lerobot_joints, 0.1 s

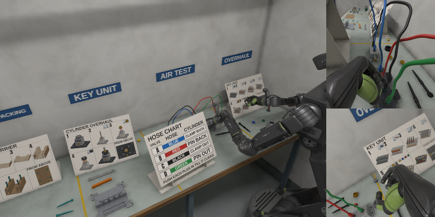R joints 42 27 -67 121 -12 -87 142, 516 -37 205, 65 57 -50, 65 -76 -2, 12, tips 17 28 107, 17 66 108, 6 44 74, -10 40 66, -21 39 60. L joints 34 28 -36 84 -11 -78 129, 635 324 99, 69 -7 -72, -10 -99 0, 0, tips 21 -44 80, 18 -46 124, 7 -43 75, -10 -40 66, -22 -39 60. Torso joints 472. Base. Camera -249 1278 1055, 69 -50 -52, -61 -79 -5
{"right_j1.pos": 42.2, "right_j2.pos": 27.5, "right_j3.pos": -67.3, "right_j4.pos": 120.6, "right_j5.pos": -12.0, "right_j6.pos": -86.9, "right_j7.pos": 142.4, "right_grip.pos": 13, "right_thumb_x.pos": 17.4, "right_thumb_y.pos": 27.8, "right_thumb_z.pos": 106.6, "right_index_x.pos": 17.3, "right_index_y.pos": 66.3, "right_index_z.pos": 107.9, "right_middle_x.pos": 6.2, "right_middle_y.pos": 43.7, "right_middle_z.pos": 73.7, "right_ring_x.pos": -10.0, "right_ring_y.pos": 40.0, "right_ring_z.pos": 65.9, "right_little_x.pos": -21.2, "right_little_y.pos": 38.7, "right_little_z.pos": 60.0, "left_j1.pos": 33.9, "left_j2.pos": 28.2, "left_j3.pos": -35.7, "left_j4.pos": 84.1, "left_j5.pos": -11.1, "left_j6.pos": -78.4, "left_j7.pos": 128.9, "left_grip.pos": 0, "left_thumb_x.pos": 20.7, "left_thumb_y.pos": -43.8, "left_thumb_z.pos": 80.3, "left_index_x.pos": 17.7, "left_index_y.pos": -45.8, "left_index_z.pos": 123.9, "left_middle_x.pos": 6.5, "left_middle_y.pos": -43.4, "left_middle_z.pos": 74.5, "left_ring_x.pos": -10.0, "left_ring_y.pos": -40.0, "left_ring_z.pos": 66.3, "left_little_x.pos": -22.4, "left_little_y.pos": -38.6, "left_little_z.pos": 59.9, "t1.pos": 471.5, "forward.pos": 0.0, "left.pos": 0.0, "turn_left.pos": 0.0}

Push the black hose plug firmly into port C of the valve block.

{"right_j1.pos": 42.2, "right_j2.pos": 27.4, "right_j3.pos": -67.3, "right_j4.pos": 120.5, "right_j5.pos": -12.1, "right_j6.pos": -86.9, "right_j7.pos": 142.4, "right_grip.pos": 12, "right_thumb_x.pos": 17.7, "right_thumb_y.pos": 28.2, "right_thumb_z.pos": 106.6, "right_index_x.pos": 17.7, "right_index_y.pos": 66.1, "right_index_z.pos": 108.0, "right_middle_x.pos": 6.2, "right_middle_y.pos": 43.8, "right_middle_z.pos": 73.9, "right_ring_x.pos": -10.1, "right_ring_y.pos": 40.2, "right_ring_z.pos": 65.4, "right_little_x.pos": -20.9, "right_little_y.pos": 38.6, "right_little_z.pos": 60.1, "left_j1.pos": 34.2, "left_j2.pos": 27.5, "left_j3.pos": -35.8, "left_j4.pos": 84.5, "left_j5.pos": -11.6, "left_j6.pos": -79.4, "left_j7.pos": 128.8, "left_grip.pos": 0, "left_thumb_x.pos": 20.6, "left_thumb_y.pos": -43.9, "left_thumb_z.pos": 79.9, "left_index_x.pos": 16.7, "left_index_y.pos": -47.8, "left_index_z.pos": 124.9, "left_middle_x.pos": 6.6, "left_middle_y.pos": -43.0, "left_middle_z.pos": 74.6, "left_ring_x.pos": -10.0, "left_ring_y.pos": -40.0, "left_ring_z.pos": 66.2, "left_little_x.pos": -21.9, "left_little_y.pos": -38.8, "left_little_z.pos": 60.6, "t1.pos": 471.5, "forward.pos": 0.0, "left.pos": 0.1, "turn_left.pos": 0.0}
